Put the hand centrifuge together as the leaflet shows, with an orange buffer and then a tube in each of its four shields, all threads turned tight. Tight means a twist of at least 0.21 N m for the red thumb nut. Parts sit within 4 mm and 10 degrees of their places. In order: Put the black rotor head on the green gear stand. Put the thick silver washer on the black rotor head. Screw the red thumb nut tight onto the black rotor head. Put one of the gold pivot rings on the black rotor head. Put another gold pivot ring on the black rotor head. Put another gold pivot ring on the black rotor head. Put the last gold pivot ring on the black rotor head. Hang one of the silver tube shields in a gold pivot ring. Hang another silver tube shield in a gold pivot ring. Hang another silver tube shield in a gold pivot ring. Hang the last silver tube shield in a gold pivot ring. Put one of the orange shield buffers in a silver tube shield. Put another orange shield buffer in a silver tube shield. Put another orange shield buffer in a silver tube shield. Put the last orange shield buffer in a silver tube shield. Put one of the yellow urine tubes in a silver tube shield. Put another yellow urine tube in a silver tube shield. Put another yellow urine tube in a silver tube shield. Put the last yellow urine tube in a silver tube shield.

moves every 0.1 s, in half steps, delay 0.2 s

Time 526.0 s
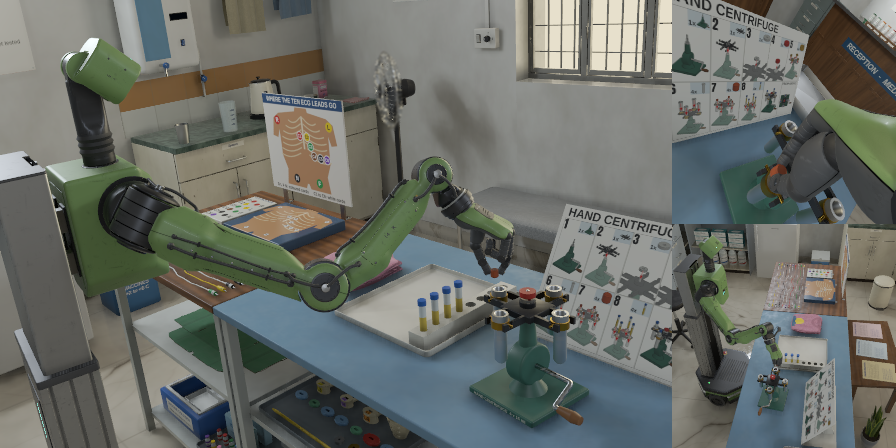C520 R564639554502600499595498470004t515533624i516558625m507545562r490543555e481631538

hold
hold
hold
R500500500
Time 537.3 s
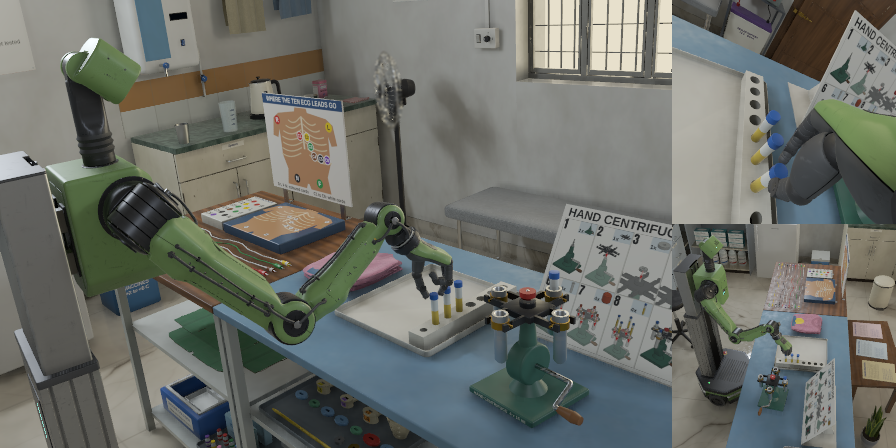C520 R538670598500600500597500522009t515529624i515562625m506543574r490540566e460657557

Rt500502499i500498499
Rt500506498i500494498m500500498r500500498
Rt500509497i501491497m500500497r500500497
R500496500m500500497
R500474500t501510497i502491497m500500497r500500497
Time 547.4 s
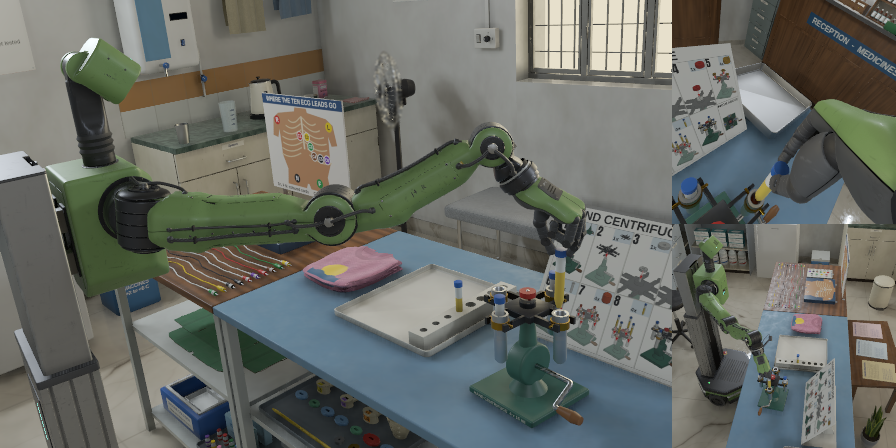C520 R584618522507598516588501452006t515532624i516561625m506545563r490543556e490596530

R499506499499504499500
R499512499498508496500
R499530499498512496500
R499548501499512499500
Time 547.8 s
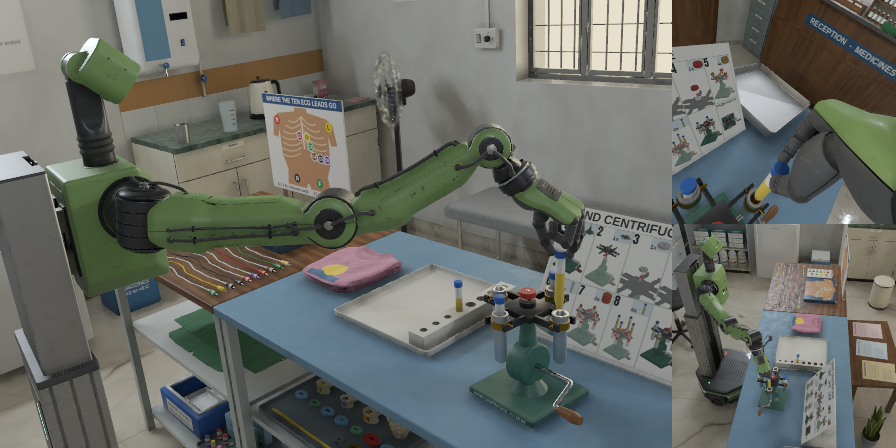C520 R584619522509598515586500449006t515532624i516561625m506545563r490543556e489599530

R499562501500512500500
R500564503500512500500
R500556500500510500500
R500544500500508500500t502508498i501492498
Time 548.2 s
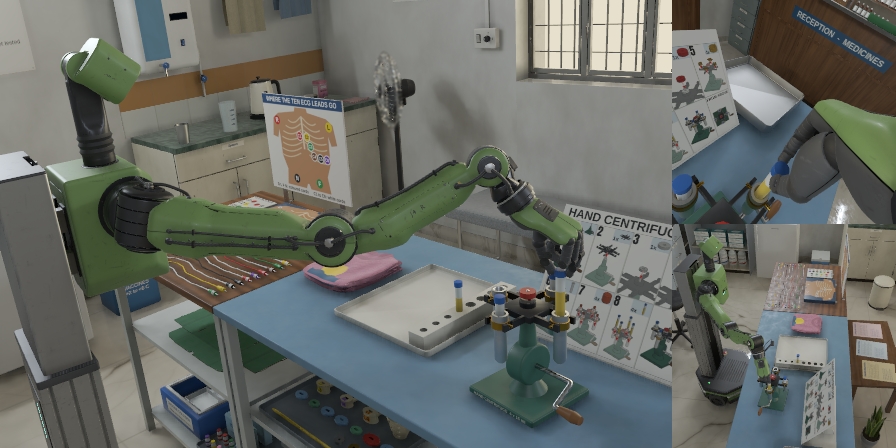C520 R584630522511598514581499442006t515532624i516561625m506545563r490543556e488608529

R500534500500506500500t500503499i500497499
R499530501500504500500t500499500i500501500
R499518501t500498500i500502500
Rt500497500i500503500
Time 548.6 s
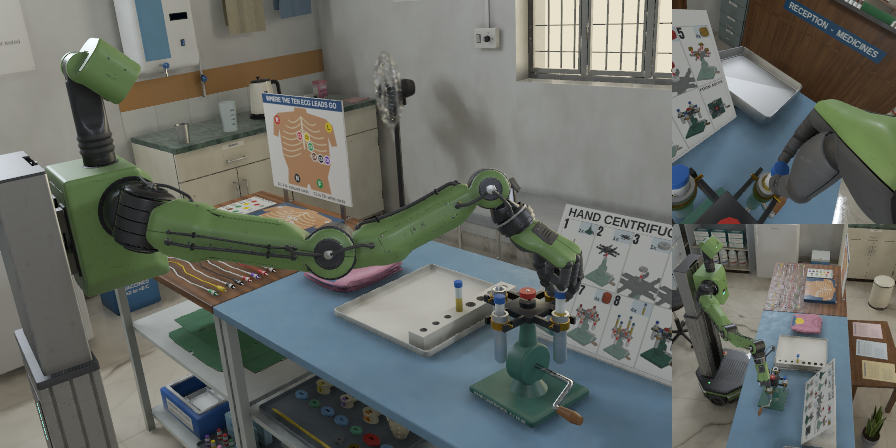C520 R584638522512598514579499438008t515531624i515562625m506545563r490543556e487613529

R500500500t500496500i500504500
Rt500497500m500500502r500499501
Rt500498500r500499505
Ri500501500m500498507r500499505
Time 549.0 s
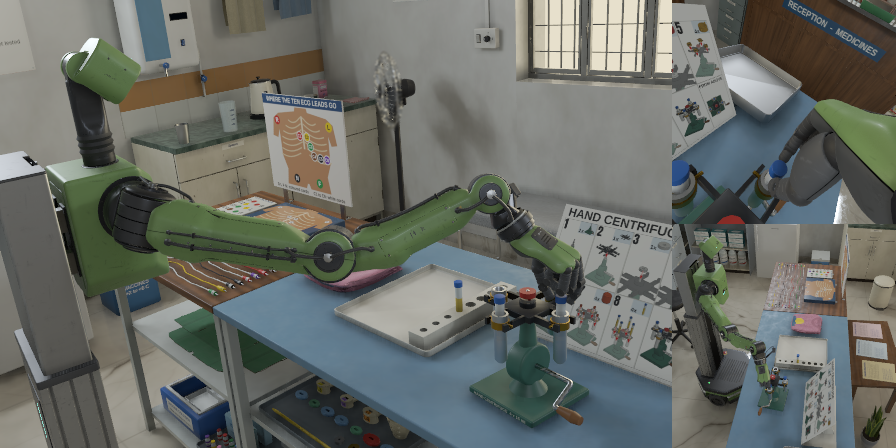C520 R584639522512598513579499438013t515528624i515566625m506545563r490543556e487613529

Rm500499507r500499506
Rt500499500m500500504r500499505
Rm500500502r500499504
R500494500t500498500i500501500m500500502
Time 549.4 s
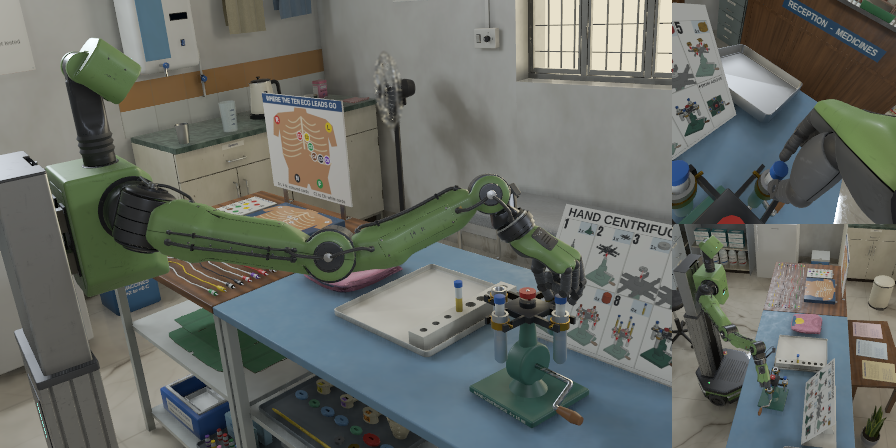C520 R584639522512598513579499438014t515527624i515568626m506543570r490541562e487613529

R499476501500498500500r500500501
R499458507500492500500m500500502r500500501
R496454534496484502500m500500502
R488464567493474505500m500500502
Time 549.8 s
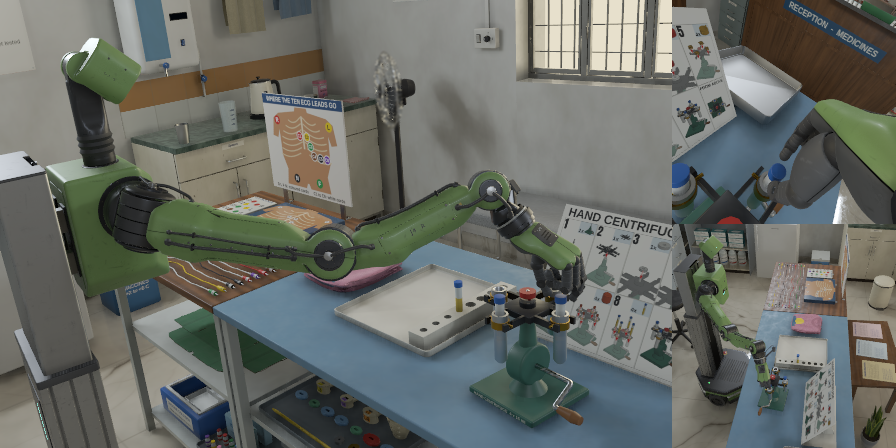C520 R584635522512598514580499440017t515525624i516569626m506543572r490540566e488611529

R475490599491468510500
R465514616489466515500
R459532625488464516500
R459538625491464513500
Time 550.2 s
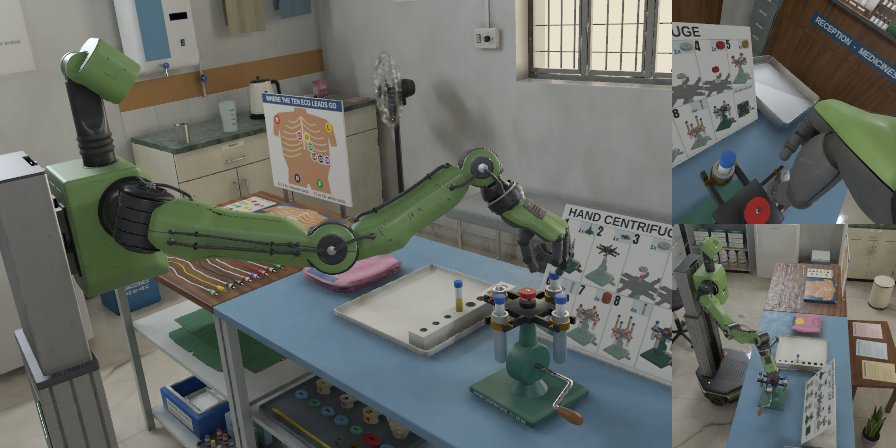C520 R579632540503600509590501457017t515525624i516569626m506543574r490540566e488614537

R462544625492464509500
R464546624495462506500
R464548624494462503500
R462546622496462502500
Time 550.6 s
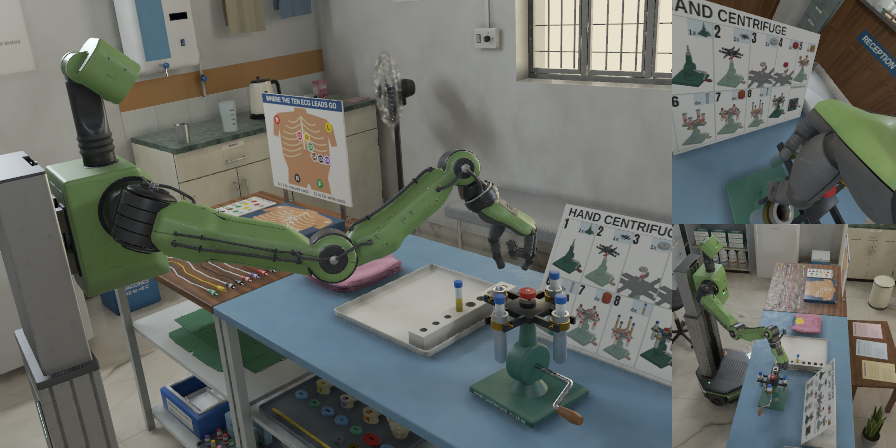C520 R570641565495600502598505482017t515525624i516569626m506543574r490540566e485623548

R459548622499462499500
R456546622500464497500
R456544620503464494500
R456540611503468494500
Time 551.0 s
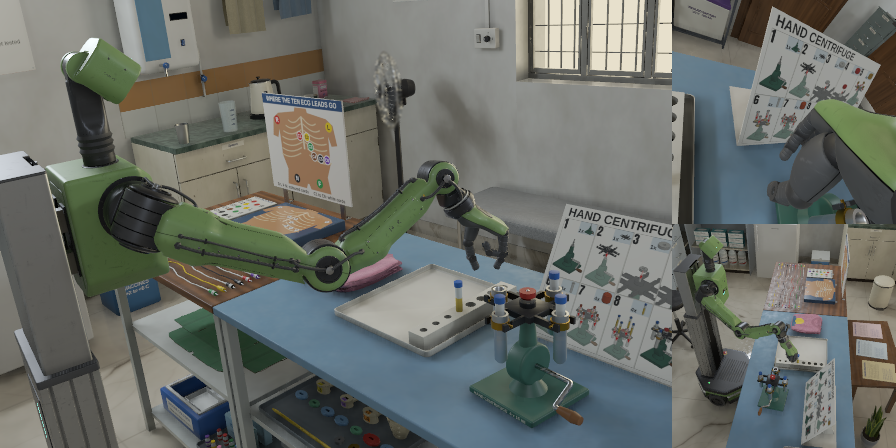C520 R563649586495600498600505505017t515525624i516569626m506543574r490540566e481630556

R463532588503474494500
R473522562504482496500
R486512533
hold
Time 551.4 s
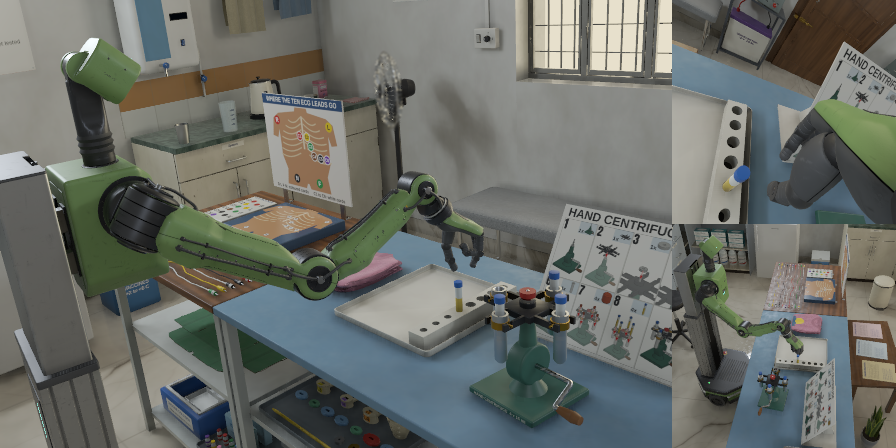C520 R555657607500600499596500527017t515525624i516569626m506543574r490540566e473639567

R500500503500500500500
hold
R500502503
R496518510500496500500
R494536516500494500500
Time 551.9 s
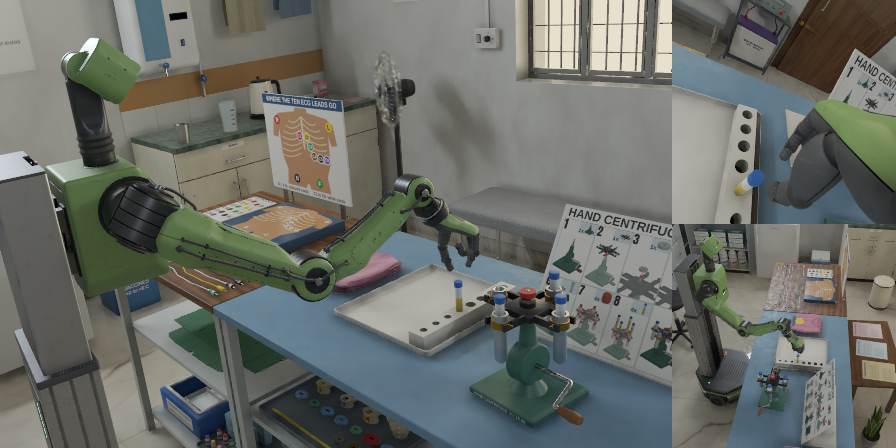C520 R554658608500600500596500528017t515525624i516569626m506543574r490540566e473639567

R495544514
R498540509t500503501i500495500
R499534501t500504501
R500530500t500504500i500494500
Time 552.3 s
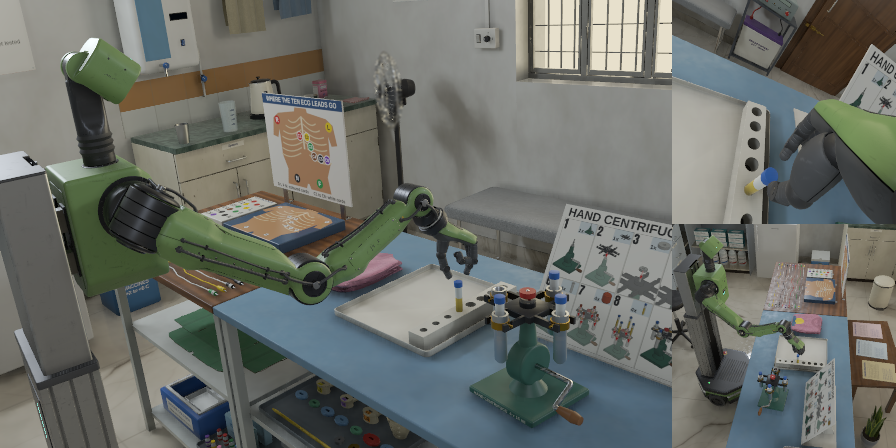C520 R553665611500600500595500531017t515525624i516569626m506543574r490540566e471641568

R500518500t500506500i500494500
Rt500506500i500494500
Rt500505500i500494500
Rt500503498i500495498
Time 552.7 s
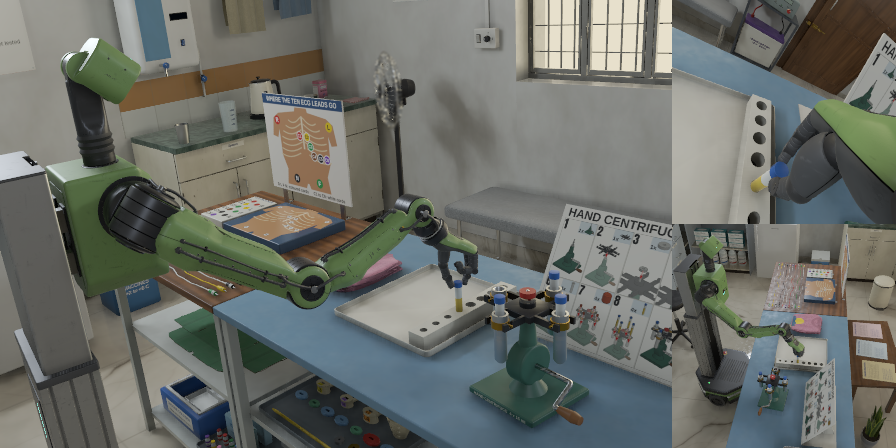C520 R553670611500600500595500531007t515530625i515562626m506543574r490540566e470643568

Rt501508497i502491496m500500498r500500498
Rt501512496i502488495m500500497r500500497
R500496500i502490496m500500497
R500474500m500500497r500500497
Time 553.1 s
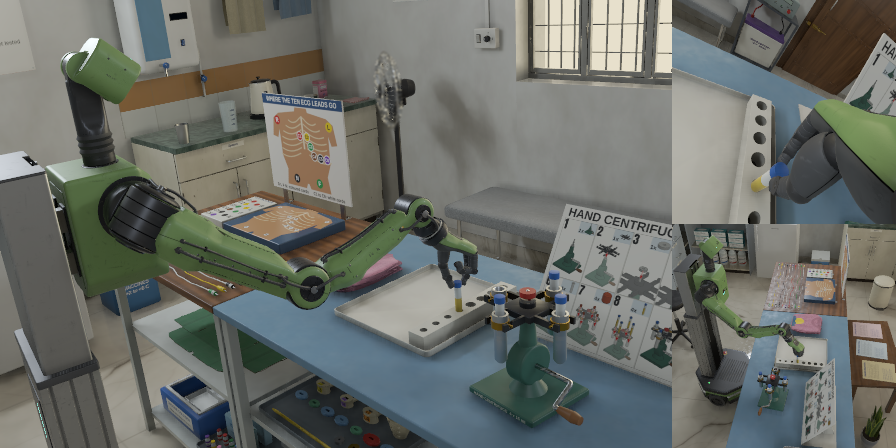C520 R553670611500600500595500531007t515530624i516560625m506543573r490540565e470643568

R500448500m500500497r500500497
R501428496i501490497m500500497
R504422487499504501500m500500497r500500497
R511420461497510503500
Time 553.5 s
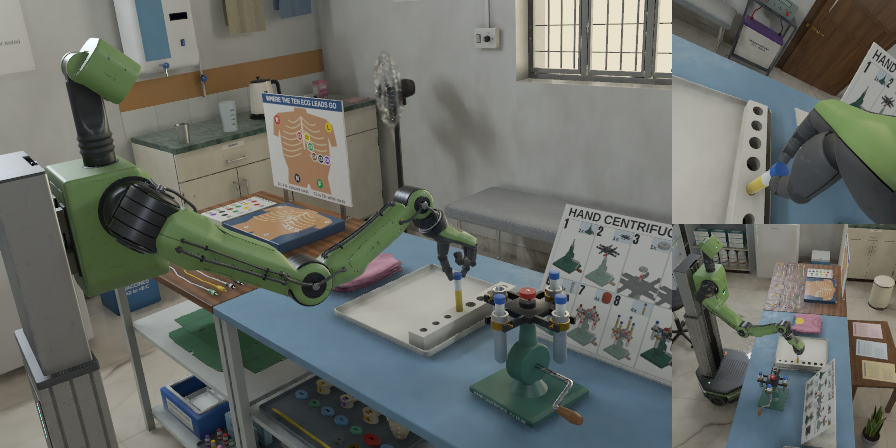C520 R553661611500600500595500531006t515531624i516560625m507544569r490540561e471640568

R519418434497518503500i502489497m500500497r500501497
R525418410497524503500
R525420398497528503500m500500497r500501498
R523424394499528501500
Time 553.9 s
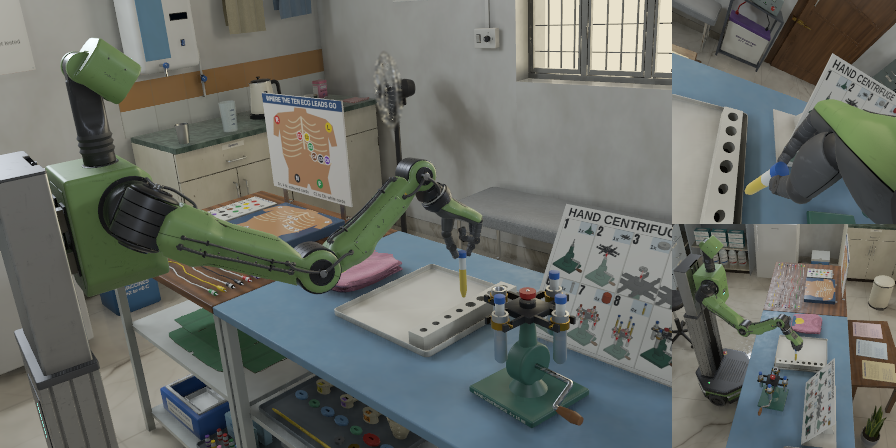C520 R557645599499600499598502520006t515531624i516560625m507544565r490541558e478633564

R522424393500530500500
R519424390501530499500m500501499r500501499
R517426389501530499500
R513434388501530496500
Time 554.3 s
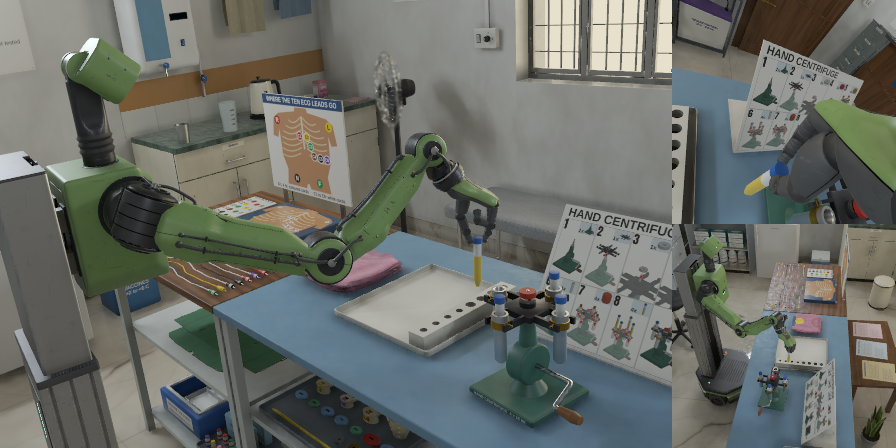C520 R561631580498600499600502502006t515531624i516560625m507544563r490542557e482626557

R512446392501530496500
R507468412501524499500
R504488436499516501500
R501500466499508501500
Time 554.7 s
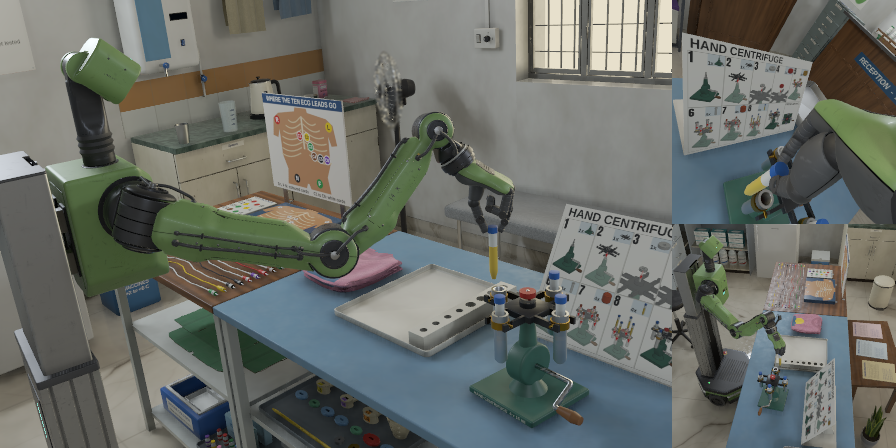C520 R564618556500600501598500479007t515531624i516560625m507545563r490543556e487617544

hold
hold
hold
hold
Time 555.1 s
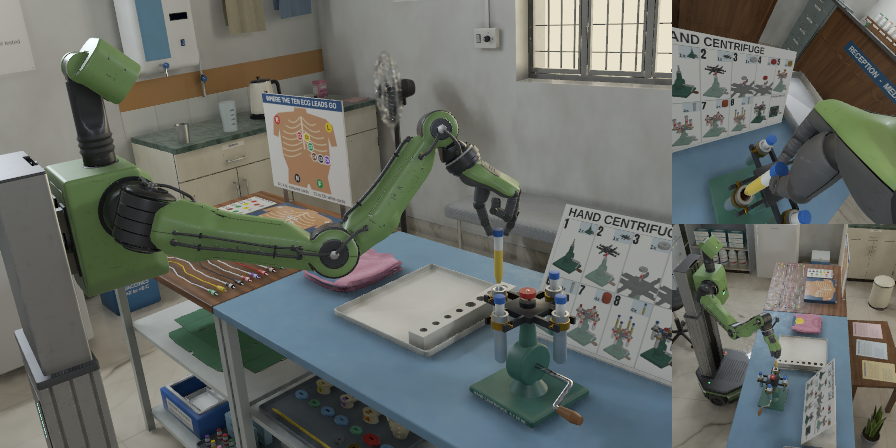C520 R564618552499600500597501475007t515531624i516560625m507545563r490543556e487617541

R499504499499500499500
R499510499
R499528499499504499500
R500548500500506500500
R500562500500508500500
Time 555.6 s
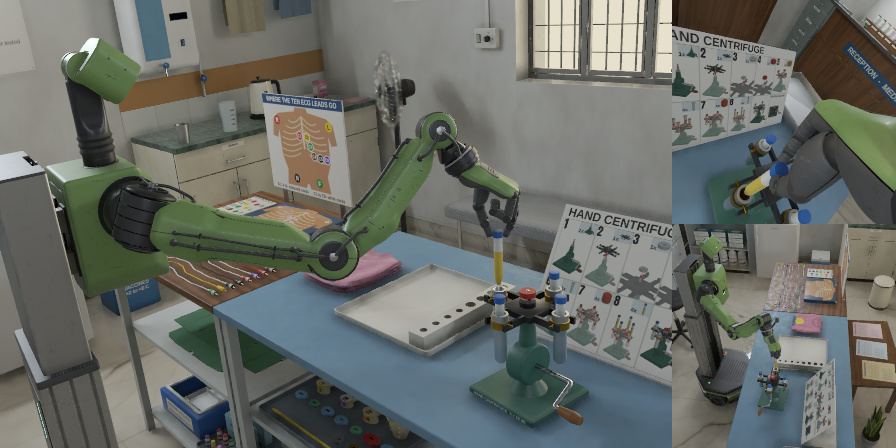C520 R564619552500600499597500475007t515531624i516560625m507545563r490543556e487619541

R500564500500508500500
R500556500500506500500
R499544501500506500500t502509498i501492498
R499536501t500503499i500497499
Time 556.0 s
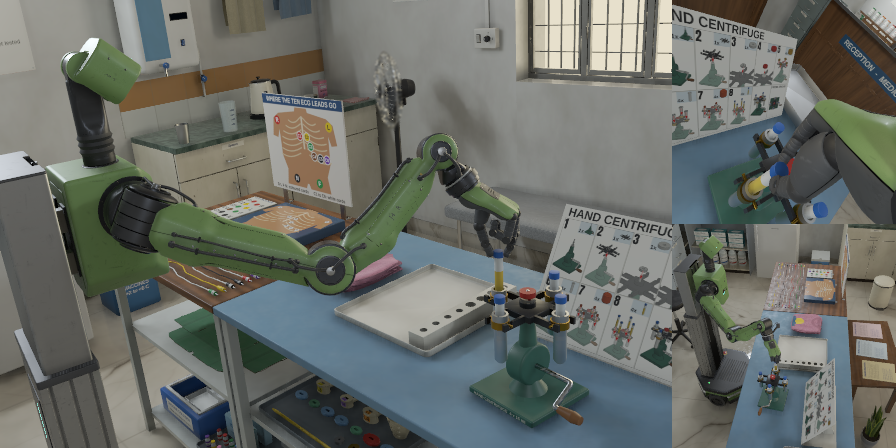C520 R564631552500600499595500470007t515531624i516560625m507545563r490543556e484627539

R499530501t500499500i500501500
R500518500500502500500t500497500i500502500
Rt500497500i500503500
R500500500t500496500i500504500
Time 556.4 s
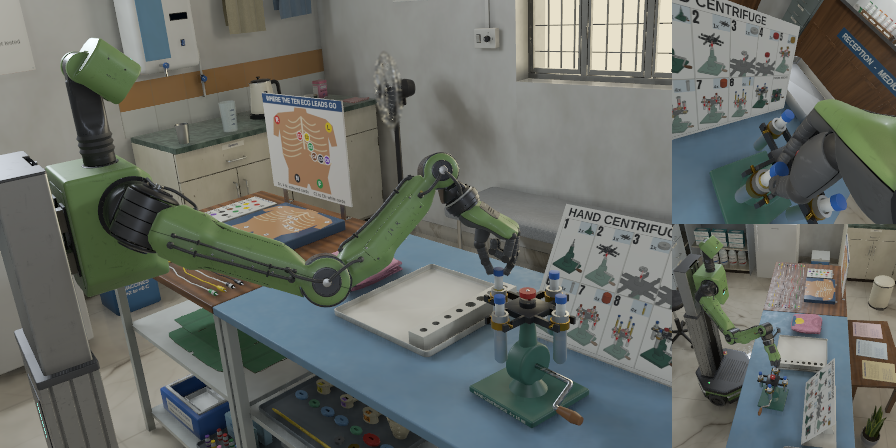C520 R564639552500600499595500468009t515530624i516562626m507545563r490543556e482630538

Ri500505500m500499505r500498504
Rt500499500m500499504r500499505
Ri499502500m499500507r500499505
Rm499500506r500499506
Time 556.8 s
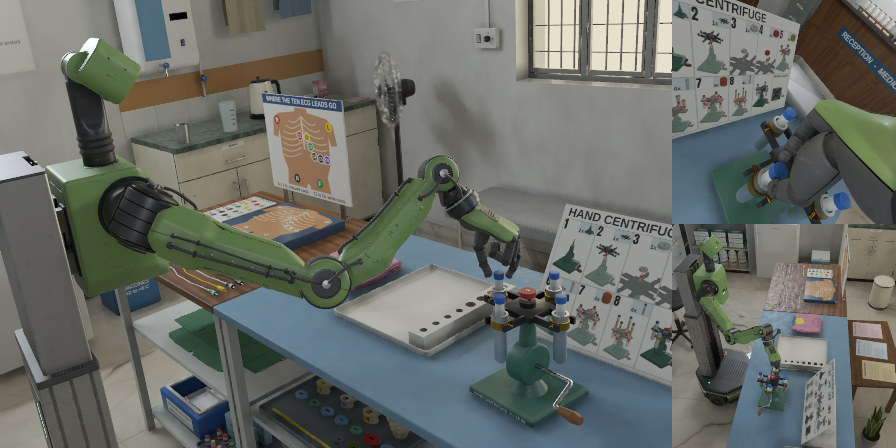C520 R564639552500600500594500467014t515526624i516566626m507544564r490542557e482630538

Rm500500506r500499505
Rm500499503
Rm500500502
Rr500500501
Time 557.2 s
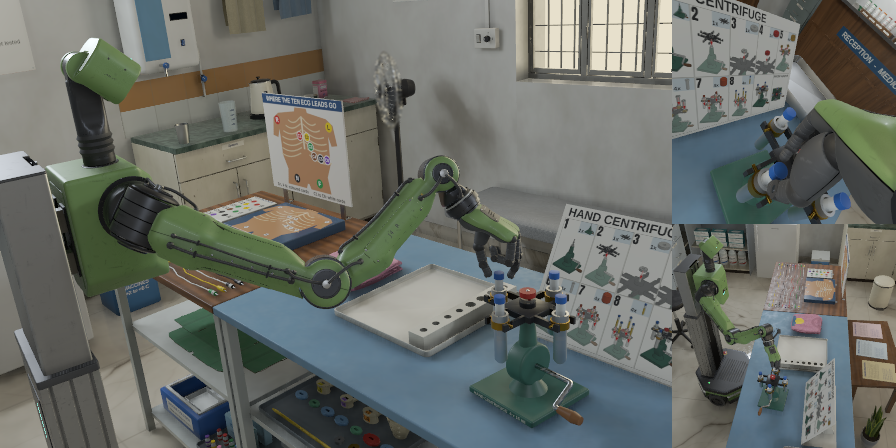C520 R564639552500600500594500467015t515526624i515568626m506543572r490540564e482630538

R500498500
R500482500500498500500
R499464504500496500500m500500501
R492452520500490500500
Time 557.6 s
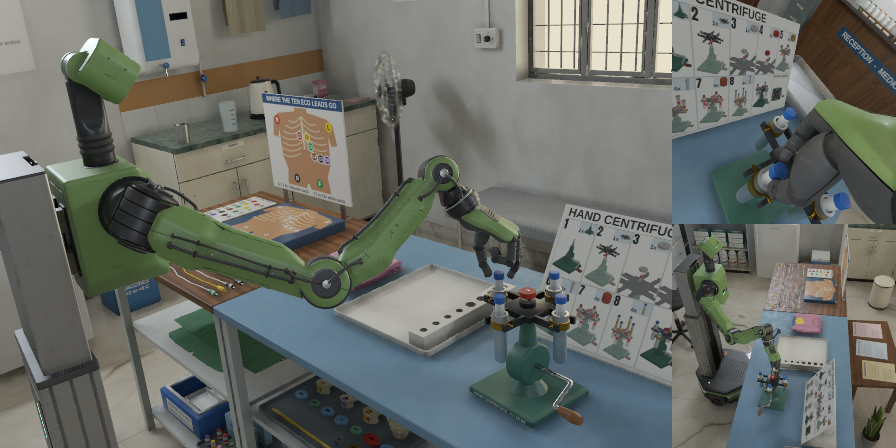C520 R564639552500600500594500467015t515526624i515568626m506543574r490540566e482630538

R485452540500484500500
R471454565500478500500
R459458584500474500500
R451460590500470500500
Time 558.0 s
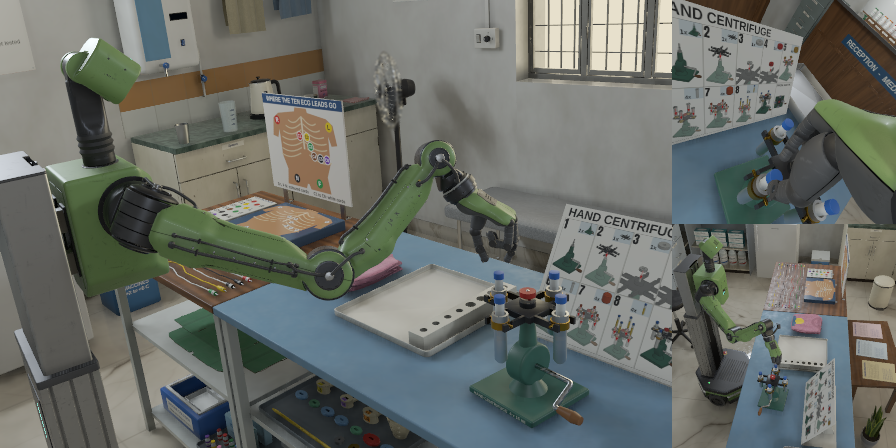C520 R562629557500600499597500475015t515526624i515568626m506543574r490540566e484626543

R453464584500472503500
R462472566501478501500
R475482545501486501500
R487490523500492500500
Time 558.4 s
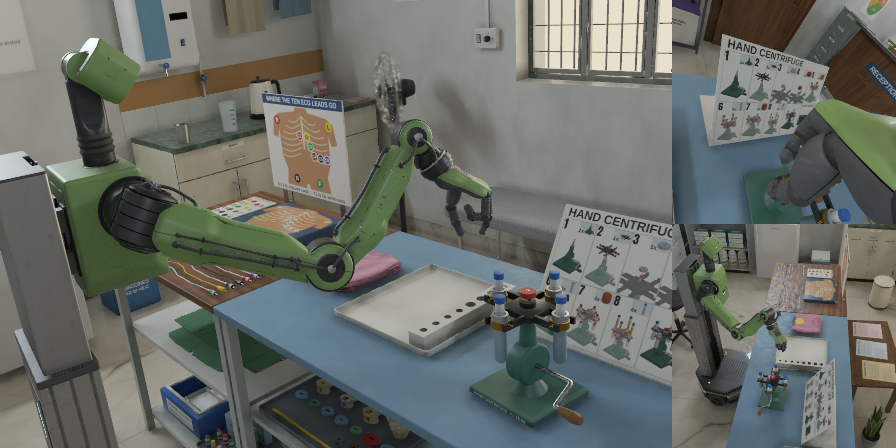C520 R553622574500600499600500495015t515526624i515568626m506543574r490540566e483626553

hold
hold
hold
hold
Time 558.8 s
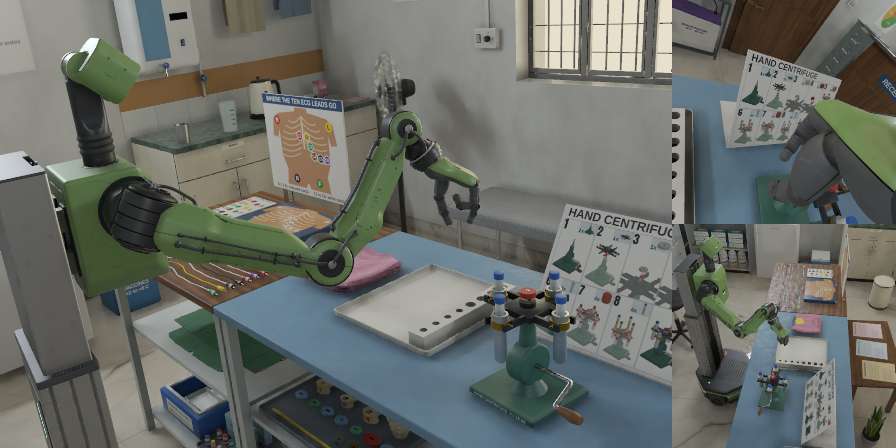C520 R550620578500600499600500500015t515526624i515568626m506543574r490540566e483626554

hold
hold
hold
hold
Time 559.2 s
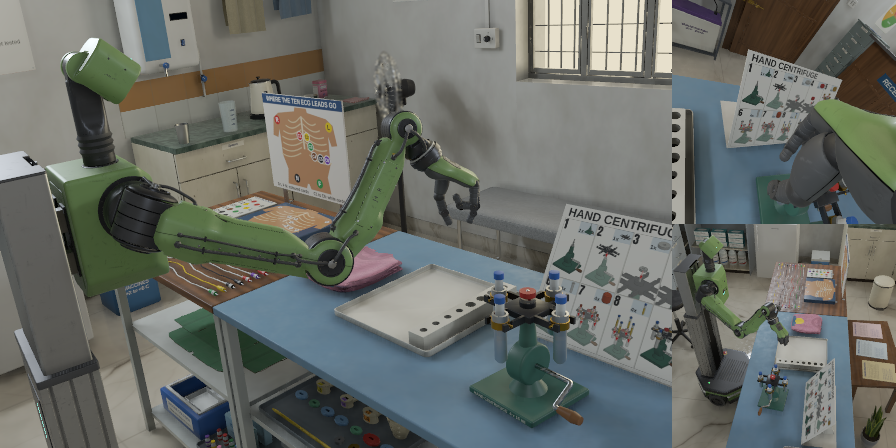C520 R550620578500600500600500500015t515526624i515568626m506543574r490540566e483626554

hold
hold
hold
hold
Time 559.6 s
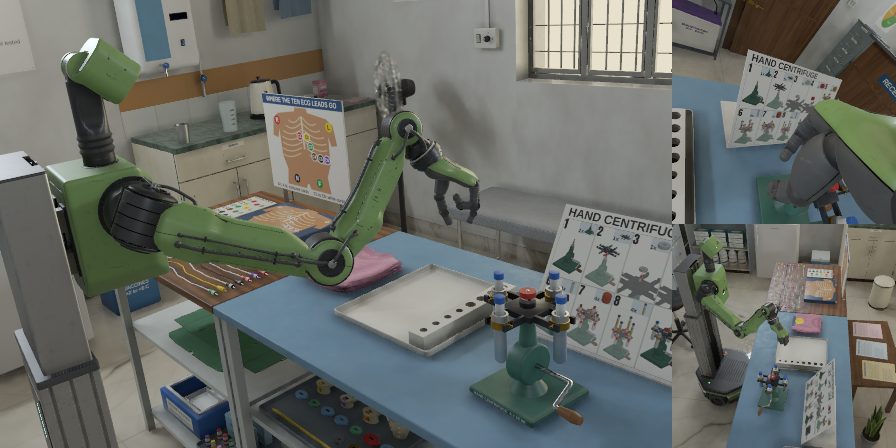C520 R550620578500600500600500500015t515526624i515568626m506543574r490540566e483626554

done
